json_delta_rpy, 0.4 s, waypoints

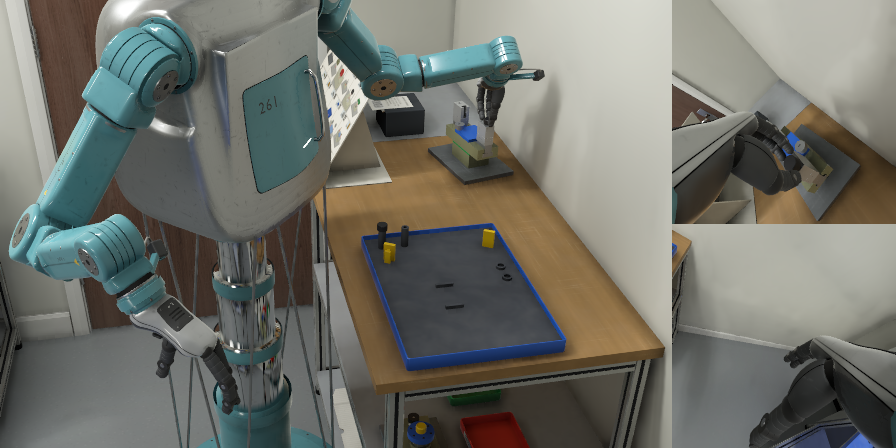R 286 -482 1093, 0 0 -100, 100 0 0, 96, tips 15 -12 123, 21 106 124, 4 106 125. L 235 696 1011, 0 0 -100, 65 -76 0, 25, tips 15 -27 124, 24 -67 125, 7 -67 126. Base. Camera 910 -1150 1888, -44 73 -52, 86 51 -1

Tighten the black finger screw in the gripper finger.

{"right": {"position": {"x": 0.3, "y": 0.0, "z": -0.2}}, "left": {"position": {"x": -0.2, "y": -0.3, "z": -1.0}, "rotation": {"roll": 0.0, "pitch": 0.1, "yaw": -5.1}, "grip": 0.15, "thumb": {"thumb_x": 0.0, "thumb_y": -5.0, "thumb_z": 0.0}, "index": {"index_x": 0.0, "index_y": 5.0, "index_z": 0.0}, "middle": {"middle_x": 0.0, "middle_y": 6.0, "middle_z": 0.0}}, "base": {"forward": -0.1, "left": -0.2, "turn_left": 0.0}}
